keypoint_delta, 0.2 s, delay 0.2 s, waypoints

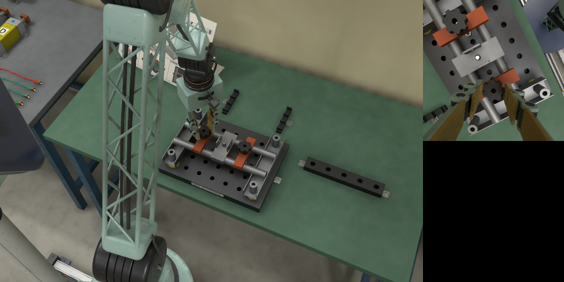R -76 1220 908, 0 100 0, -88 0 -47, 44. Base. Camera 1368, -3 82 57, 100 4 0

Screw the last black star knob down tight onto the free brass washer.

R500500500495500461504500539 B500500500
